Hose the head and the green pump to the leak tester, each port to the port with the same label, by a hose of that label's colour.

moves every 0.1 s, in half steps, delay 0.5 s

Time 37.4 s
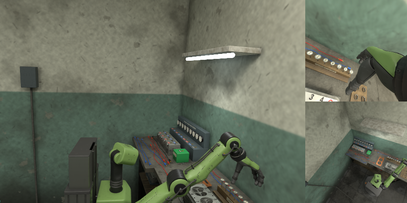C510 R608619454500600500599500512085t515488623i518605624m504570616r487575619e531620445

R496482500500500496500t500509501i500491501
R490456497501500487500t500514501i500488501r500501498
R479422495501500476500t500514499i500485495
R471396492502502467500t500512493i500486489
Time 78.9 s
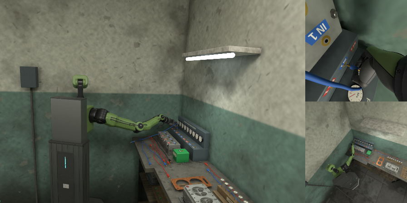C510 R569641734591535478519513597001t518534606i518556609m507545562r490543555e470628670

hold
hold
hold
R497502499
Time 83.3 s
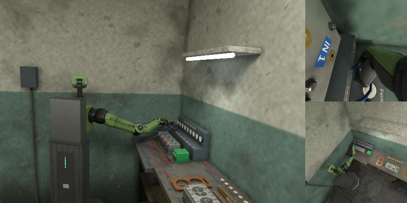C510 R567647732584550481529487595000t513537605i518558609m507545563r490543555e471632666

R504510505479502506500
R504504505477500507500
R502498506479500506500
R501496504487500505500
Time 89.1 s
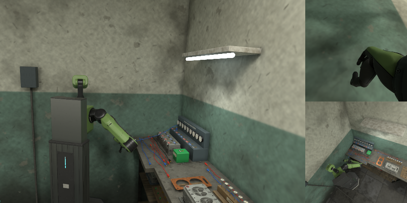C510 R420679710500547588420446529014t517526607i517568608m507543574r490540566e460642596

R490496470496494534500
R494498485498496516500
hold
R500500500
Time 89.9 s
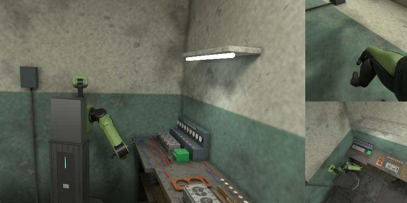C510 R410677693461537584469409526014t517526607i517568608m507543574r490540566e447646585

R500486500e500488500
R500474500e500476500
R500464500e500466500
R500456500e500458500
R500448500e500454500
R500440500e503452501
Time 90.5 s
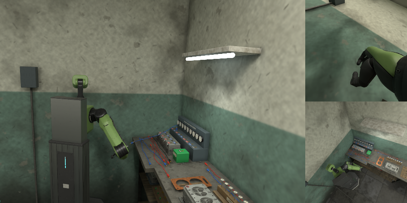C510 R410677693461537584469409526014t517526607i517568608m507543574r490540566e448645586

R501442497e503452501
R501446497e500454500
R503450497e500454500
R504446499e500454500
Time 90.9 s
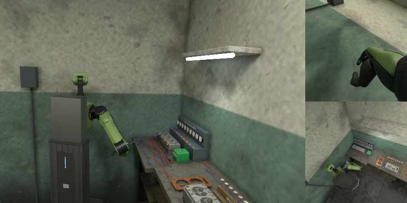C510 R410669693461537584469409526014t517526607i517568608m507543574r490540566e448637586

R504448499e501454502
R504448499e500454500
R504448499e500454500
R503448497e500454500
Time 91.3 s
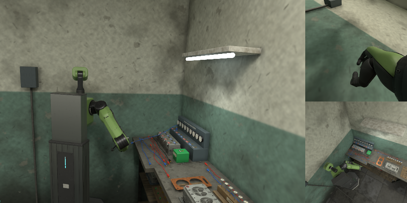C510 R410658693460537584469408525014t517526607i517568608m507543574r490540566e448627586

R504450499e500454500
R504448499e500454500
R502448499e500454500
R501448497e500454500
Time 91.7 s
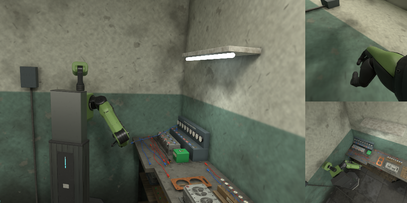C510 R410648693460536584469408525014t517526607i517568608m507543574r490540566e448617586

R503448497e500454500
R504448499e500454500
R504448499e500454500
R504448499e500454500
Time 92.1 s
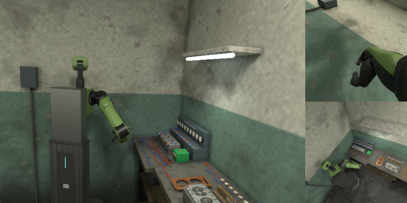C510 R410638693460536584469408525014t517526607i517568608m507543574r490540566e448607586

R503450497e499454498
R503458497e497454497
R502468499e497462497
R500480500e497478499
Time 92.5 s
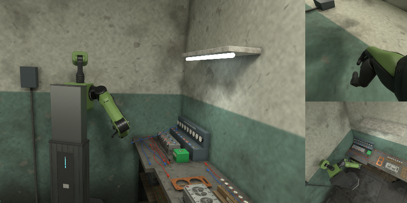C510 R410628693460536584469408525014t517526607i517568608m507543574r490540566e448597586

hold
hold
hold
B500500505
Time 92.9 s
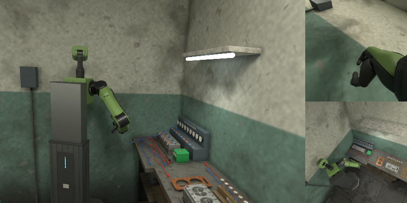C510 R410619693461537584469409526014t517526607i517568608m507543574r490540566e448588586

B500500518
B500500536
B500500553
R499498503 B500500564
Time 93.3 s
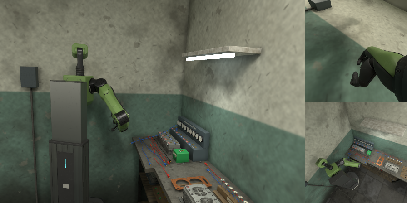C510 R410618693461537584469409526014t517526607i517568608m507543574r490540566e447587586

R499498503 B500500567
B500500562
B500500550
B500500533
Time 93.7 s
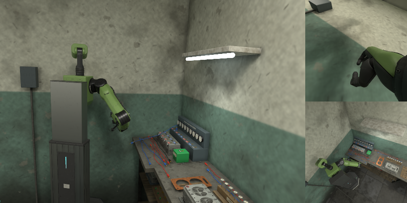C510 R406618696456537582467409524014t517526607i517568608m507543574r490540566e451587594

hold
R501500497
hold
hold
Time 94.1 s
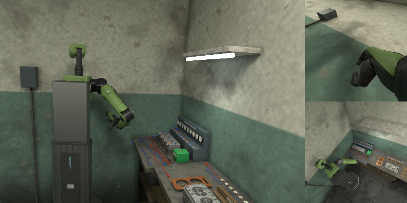C510 R392617705442537572463409518014t517526607i517568608m507543574r490540566e455587611

hold
hold
R501516497487502494500
R503536497474506489500
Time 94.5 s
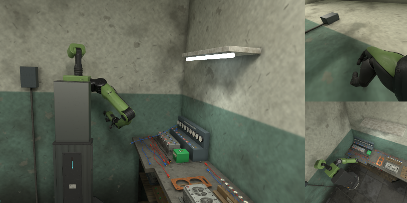C510 R389617706439537570463409516014t517526607i517568608m507543574r490540566e455587614

R506560500466520484500
R510578504466536484500
R518594512464546484500
R526602518462544485500
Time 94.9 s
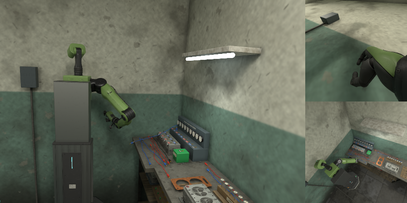C510 R389618706439538570463409517014t517526607i517568608m507543574r490540566e455586613

R539598512457530483500
R552586501450518483500
R564572492448510484500
R572558487452510482500
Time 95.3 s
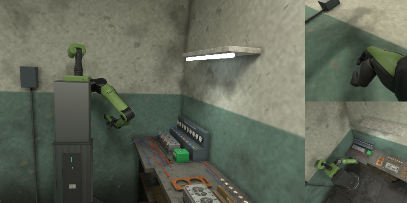C510 R392632706456559567460420544014t517526607i517568608m507543574r490540566e448589606

R577546487455512479500
R581538487459514478500
R586532490463514476500
R594524493466516475500
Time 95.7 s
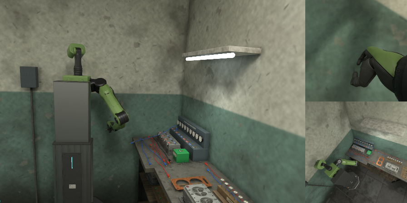C510 R401652707476582551463443574014t517526607i517568608m507543574r490540566e449590608

R603516498469518471500
R609510504474518472500
R614508515481518473500
R612510522489514478500
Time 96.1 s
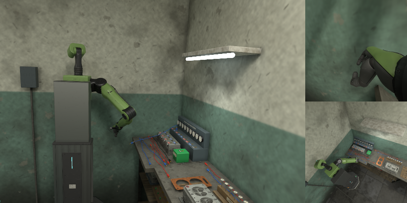C510 R418662703492597525464474590014t517526607i517568608m507543574r490540566e461580617

R585516518499506492500
R549520511503498503500
R521514505505496507500
R507506502
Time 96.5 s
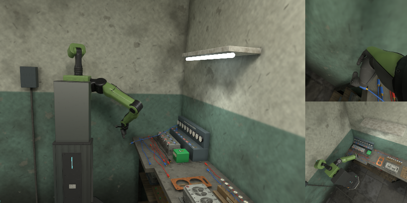C510 R440665702512599504473499596014t517526607i517568608m507543574r490540566e471569629

hold
R498500501502500499500
R498500501
hold
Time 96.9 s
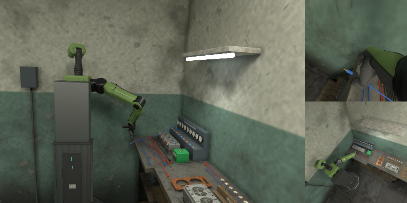C510 R456668705516599502476501597014t517526607i517568608m507543574r490540566e473567633

hold
R504506500504500500500
R508514503506500500500
R510524503509500501500
